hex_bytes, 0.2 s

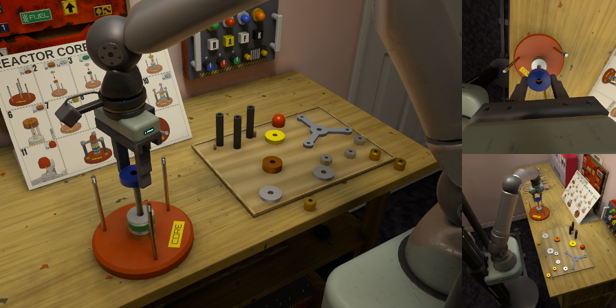R -158 457 590, 0 100 0, -73 0 69, 47. Base. Camera 1479, 1 58 82, 100 -1 0

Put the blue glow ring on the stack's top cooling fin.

7FF80083F800800800ACC800800800
